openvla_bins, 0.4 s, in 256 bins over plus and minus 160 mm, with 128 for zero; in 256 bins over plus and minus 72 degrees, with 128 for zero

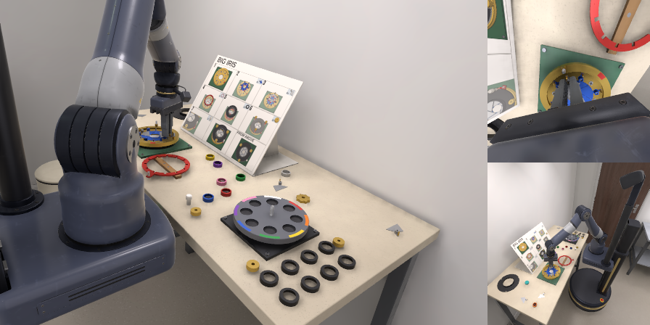R -246 -97 1124, -10 90 43, -38 36 -85, 8. Base. Camera 468, 9 -90 -43

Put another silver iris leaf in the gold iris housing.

128 133 130 128 128 128 1 128 128 128
